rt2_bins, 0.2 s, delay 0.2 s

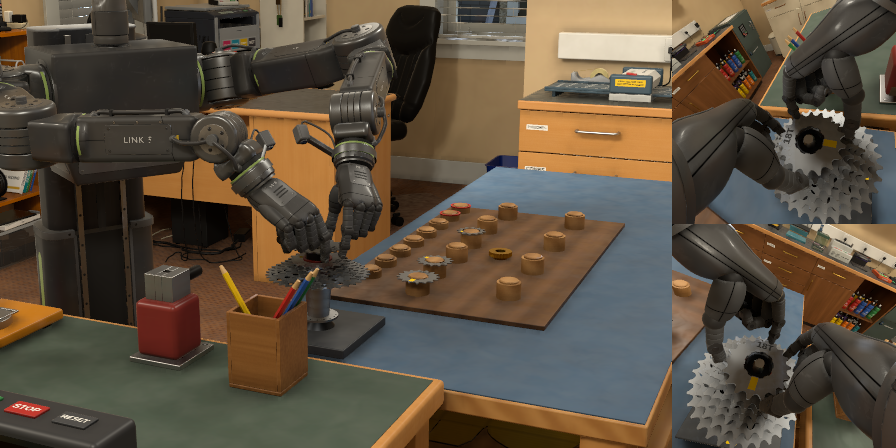R 648 51 136, -15 30 -94, 93 36 -3, 37, tips 12 5 105, 12 71 105, 5 37 61, -8 34 54, -17 33 49. L 644 103 138, -11 -26 -96, -97 23 5, 37, tips 12 -4 105, 12 -71 106, 5 -36 61, -8 -34 54, -18 -33 49. Base. Camera 1880 -665 557, -82 51 -26, 53 85 -1

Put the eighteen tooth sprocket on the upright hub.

0 128 128 128 128 128 128 144 128 128 128 128 128 128 128 128 128 128 128 128 128 128 128 128 128 128 128 128 128 143 128 128 128 128 128 128 128 128 128 128 128 128 128 128 128 128 128 128
